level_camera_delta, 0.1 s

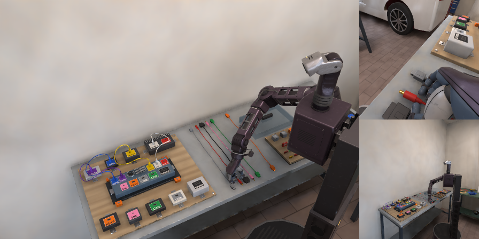R 216 1310 1032, 37 88 -30, -85 20 -48, 8, tips 14 25 90, 15 54 91, 6 36 62, -8 34 55, -18 33 50. Base. Camera 1311, -4 65 75, 100 6 0

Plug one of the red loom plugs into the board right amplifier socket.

R500501501504499502501t500500500i500501500m499500500r500500499l500500500 B500500500
